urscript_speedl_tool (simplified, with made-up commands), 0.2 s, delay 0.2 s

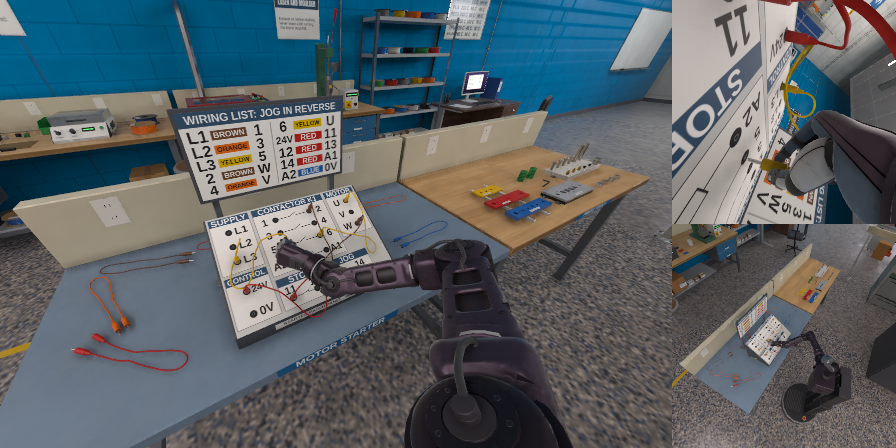R -139 437 530, -29 2 96, -94 -17 -29, 3, tips 12 27 104, 14 47 106, 6 38 53, -8 36 47, -18 35 43. Base. Head -43 35. Camera 608, 0 58 82, 100 0 0

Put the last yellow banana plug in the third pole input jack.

speedl(in_tool([0.000, 0.000, 0.000, 0.00, 0.00, 0.00]), a=5)
rq_move(255)
set_thumb([0.000, 0.000, 0.000])
set_index([0.000, 0.000, 0.000])
set_middle([0.000, 0.000, 0.000])
set_ring([0.000, 0.000, 0.000])
set_little([0.000, 0.000, 0.000])
set_base([0.000, 0.000, 0.00])
set_head([0.00, 0.00])
